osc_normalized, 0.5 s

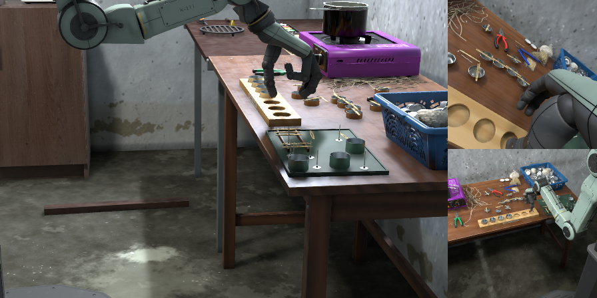R 614 24 72, 0 0 -100, 99 -12 0, 52, tips 20 21 149, 30 91 150, 8 91 150, -13 48 80. Camera 128 -1586 480, 19 93 -31, 98 -20 1

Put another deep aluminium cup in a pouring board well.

[0.026, -0.739, 0.000, 0.005, -0.004, -0.124, 0.11, 0.000, 0.000, 0.000, 0.000, 0.000, 0.000, 0.000, 0.000, 0.000, 0.000, 0.000, 0.000]
